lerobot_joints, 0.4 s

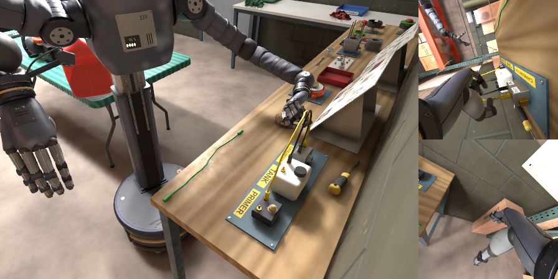R joints -26 121 19 115 82 -42 51, 522 -342 271, 0 0 -100, 100 0 0, 96, tips 15 -12 123, 21 106 124, 4 106 125, -13 107 122, -28 104 102. L joints 13 51 -12 78 131 -57 -155, 582 352 111, 88 -29 -39, 24 96 -16, 14, tips 18 -27 107, 17 -68 107, 7 -43 74, -10 -40 65, -21 -39 59. Torso joints 767. Base. Camera 977 -294 626, -64 43 -63, 56 83 0
{"right_j1.pos": -26.2, "right_j2.pos": 120.9, "right_j3.pos": 19.3, "right_j4.pos": 115.4, "right_j5.pos": 81.8, "right_j6.pos": -41.9, "right_j7.pos": 51.2, "right_grip.pos": 100, "right_thumb_x.pos": 14.9, "right_thumb_y.pos": -12.0, "right_thumb_z.pos": 123.1, "right_index_x.pos": 21.1, "right_index_y.pos": 105.6, "right_index_z.pos": 124.2, "right_middle_x.pos": 3.9, "right_middle_y.pos": 106.3, "right_middle_z.pos": 125.3, "right_ring_x.pos": -12.5, "right_ring_y.pos": 106.7, "right_ring_z.pos": 121.6, "right_little_x.pos": -28.1, "right_little_y.pos": 104.3, "right_little_z.pos": 102.2, "left_j1.pos": 12.8, "left_j2.pos": 51.5, "left_j3.pos": -12.1, "left_j4.pos": 77.9, "left_j5.pos": 130.6, "left_j6.pos": -57.4, "left_j7.pos": -154.9, "left_grip.pos": 15, "left_thumb_x.pos": 17.6, "left_thumb_y.pos": -26.5, "left_thumb_z.pos": 106.7, "left_index_x.pos": 17.2, "left_index_y.pos": -68.0, "left_index_z.pos": 107.5, "left_middle_x.pos": 6.5, "left_middle_y.pos": -43.4, "left_middle_z.pos": 73.5, "left_ring_x.pos": -9.9, "left_ring_y.pos": -40.3, "left_ring_z.pos": 64.9, "left_little_x.pos": -21.5, "left_little_y.pos": -39.3, "left_little_z.pos": 58.8, "t1.pos": 766.6, "forward.pos": 0.0, "left.pos": 0.0, "turn_left.pos": 0.0}

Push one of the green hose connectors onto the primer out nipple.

{"right_j1.pos": -26.0, "right_j2.pos": 120.9, "right_j3.pos": 19.4, "right_j4.pos": 115.4, "right_j5.pos": 82.0, "right_j6.pos": -42.0, "right_j7.pos": 51.2, "right_grip.pos": 100, "right_thumb_x.pos": 14.9, "right_thumb_y.pos": -12.0, "right_thumb_z.pos": 123.1, "right_index_x.pos": 21.1, "right_index_y.pos": 105.6, "right_index_z.pos": 124.2, "right_middle_x.pos": 3.9, "right_middle_y.pos": 106.3, "right_middle_z.pos": 125.3, "right_ring_x.pos": -12.6, "right_ring_y.pos": 106.7, "right_ring_z.pos": 121.6, "right_little_x.pos": -28.2, "right_little_y.pos": 104.3, "right_little_z.pos": 102.2, "left_j1.pos": 7.4, "left_j2.pos": 62.1, "left_j3.pos": -10.9, "left_j4.pos": 97.2, "left_j5.pos": 128.4, "left_j6.pos": -42.9, "left_j7.pos": -137.4, "left_grip.pos": 15, "left_thumb_x.pos": 17.6, "left_thumb_y.pos": -25.9, "left_thumb_z.pos": 107.0, "left_index_x.pos": 17.6, "left_index_y.pos": -67.1, "left_index_z.pos": 107.3, "left_middle_x.pos": 6.5, "left_middle_y.pos": -43.6, "left_middle_z.pos": 74.7, "left_ring_x.pos": -9.9, "left_ring_y.pos": -40.3, "left_ring_z.pos": 66.5, "left_little_x.pos": -20.9, "left_little_y.pos": -39.7, "left_little_z.pos": 58.6, "t1.pos": 765.2, "forward.pos": 0.0, "left.pos": 0.0, "turn_left.pos": 0.0}
